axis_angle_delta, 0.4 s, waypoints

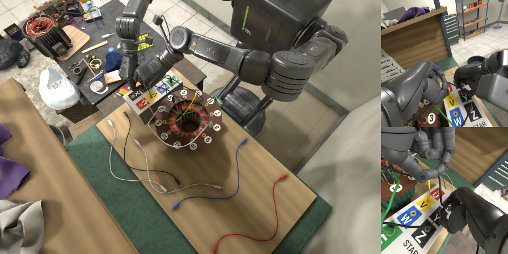R 547 -194 144, -9 29 -95, 94 34 2, 1, tips 18 35 107, 19 56 109, 6 45 62, -10 43 56, -22 41 51. L 540 -145 240, 16 -38 -91, -99 0 -17, 0, tips 18 -39 107, 19 -51 108, 7 -45 63, -10 -43 56, -22 -42 51. Base. Camera 687 294 832, -23 -29 -93, -74 67 -2

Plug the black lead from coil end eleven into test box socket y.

right position: 0.0 0.1 0.2; rotation: -0.55 0.83 0.10 0.6; gripper: 0.0; thumb: 0.4 2.7 -2.0; index: 0.6 -2.5 -2.1; middle: 0.0 0.0 0.1; ring: 0.0 0.0 0.0; little: 0.1 -0.1 0.1
left position: 0.1 0.0 0.0; thumb: 0.2 -1.8 -1.2; index: 0.3 1.6 -1.2; middle: 0.0 0.1 0.1; ring: 0.0 0.0 0.0; little: 0.1 0.1 0.0
base: 0.0 0.0 0.0
